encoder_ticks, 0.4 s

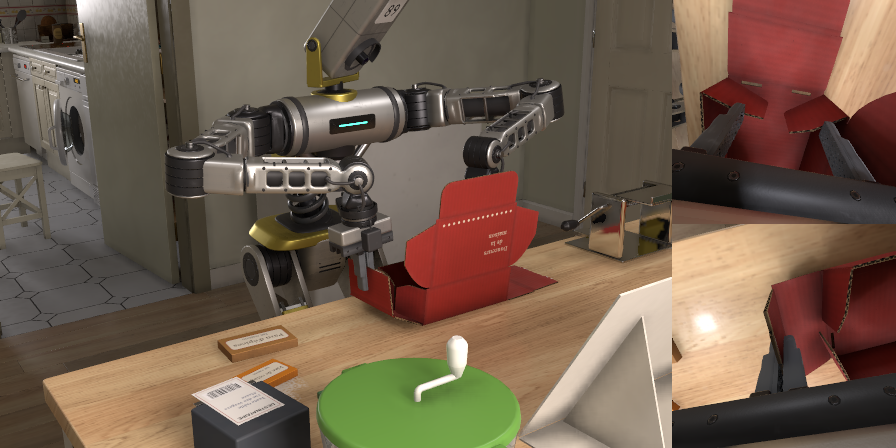R joints 87 50 -93 115 88 -82 65, 391 -167 850, 0 9 -100, -1 100 9, 2. L joints 98 32 -105 107 92 -77 -18, 412 100 853, 2 0 -100, 100 -3 2, 83. Torso joints 337. Base. Camera 1570 -970 1397, -81 51 -29, 54 84 -3
3036,2619,991,3362,3050,1121,2785,2,3160,2416,853,3264,3098,1168,1840,83,337,0,0,2048

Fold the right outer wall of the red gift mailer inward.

3098,2432,977,3309,3061,978,2917,0,3141,2413,841,3257,3090,1181,1835,80,336,0,0,2048
